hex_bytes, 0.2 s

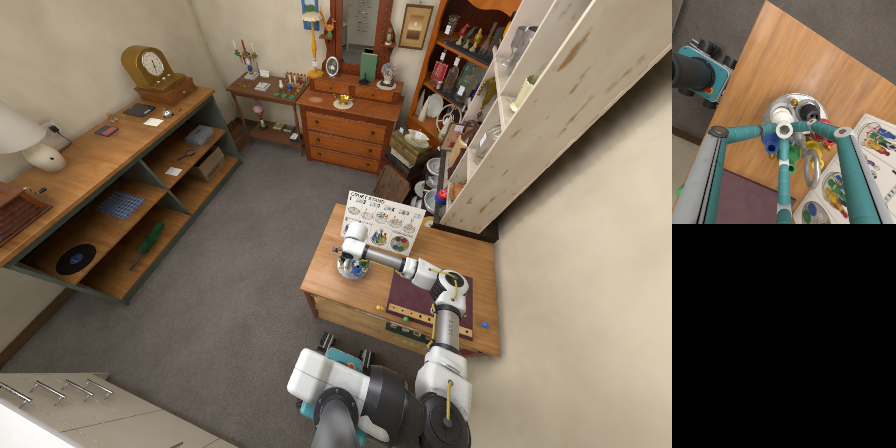R 65 1050 460, -5 100 3, 34 -1 94, 13, tips 0 -16 198, 14 7 199, -5 3 198. Base. Camera 2007, 0 84 55, 100 0 0

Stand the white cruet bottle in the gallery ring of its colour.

8047F4849800800800FFF800800800800800800800800800800800800
